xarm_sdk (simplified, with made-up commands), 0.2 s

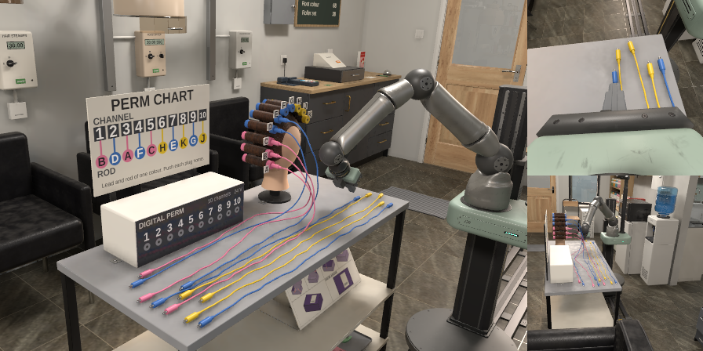R 317 -377 858, -71 1 -71, 2 100 0, 0. Base. Camera 1755 364 1429, -74 -59 -32, -63 77 4
arm.set_servo_cartesian([317.4, -377.5, 857.8, 179.9, -44.9, 179.1])
arm.set_gripper_position(0)
base.move(0.0, 0.0, 0.0)

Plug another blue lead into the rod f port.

arm.set_servo_cartesian([285.8, -380.4, 850.9, 179.9, -44.9, 179.6])
arm.set_gripper_position(2)
base.move(0.1, 0.0, 0.0)
